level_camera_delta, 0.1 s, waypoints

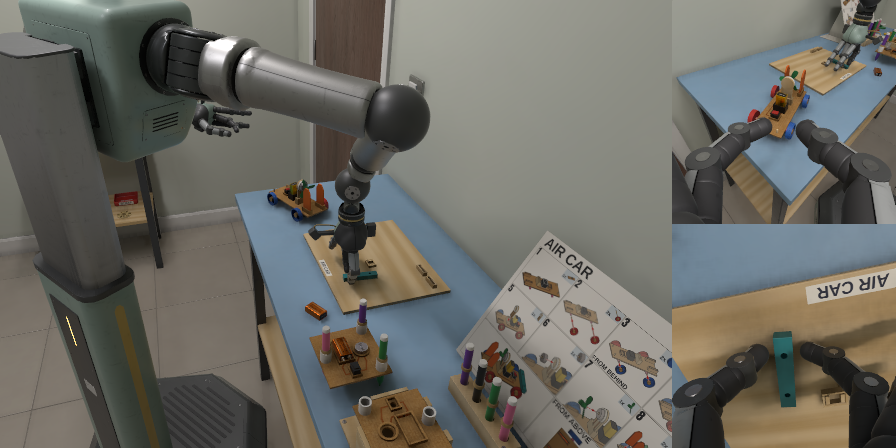R 47 713 955, 0 100 0, -20 0 98, 26, tips 0 -22 145, 23 103 129, 0 21 146, -23 99 132. L -308 544 1432, 86 26 -45, -46 0 -89, 19, tips 0 19 145, 23 -103 129, 0 -18 147, -23 -103 129. Base. Camera 743, 1 52 86, 100 -2 0

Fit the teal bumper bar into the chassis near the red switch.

R501503499501500501501t500500500i500500500m500500500r500503497 L500499500500500500500t500499500i500500500m500501500r500500500 B500501500
